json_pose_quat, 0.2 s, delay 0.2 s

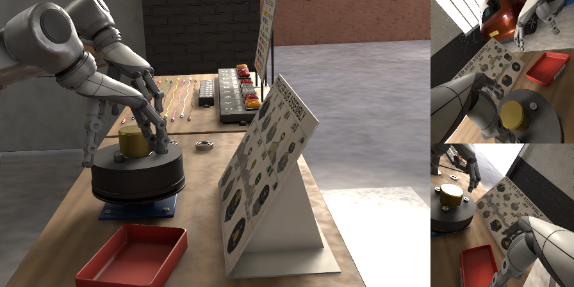R 615 -256 211, 0 0 -100, 86 51 0, 104, tips 9 -10 133, 25 112 135, 6 113 135, -11 113 131. L 592 5 213, 0 0 -100, -87 50 0, 88, tips 10 1 134, 25 -103 136, 6 -103 135, -11 -43 72. Base. Camera 789 -1104 487, -2 95 -30, 100 1 -4
{"right": {"position": [0.615, -0.256, 0.211], "rotation": [0.001, 0.496, 0.868, -0.001], "gripper": 0.104, "thumb": [0.009, -0.010, 0.133], "index": [0.025, 0.112, 0.135], "middle": [0.006, 0.113, 0.135], "ring": [-0.011, 0.113, 0.131]}, "left": {"position": [0.592, 0.005, 0.213], "rotation": [0.001, -0.502, 0.865, 0.001], "gripper": 0.088, "thumb": [0.010, 0.001, 0.134], "index": [0.025, -0.103, 0.136], "middle": [0.006, -0.103, 0.135], "ring": [-0.011, -0.043, 0.072]}, "base": [0.000, 0.000, 0.000]}

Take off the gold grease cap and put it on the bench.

{"right": {"middle": [0.007, 0.113, 0.135]}, "left": {"position": [0.591, 0.006, 0.179], "thumb": [0.011, 0.001, 0.134], "index": [0.025, -0.104, 0.136], "middle": [0.006, -0.102, 0.135]}}
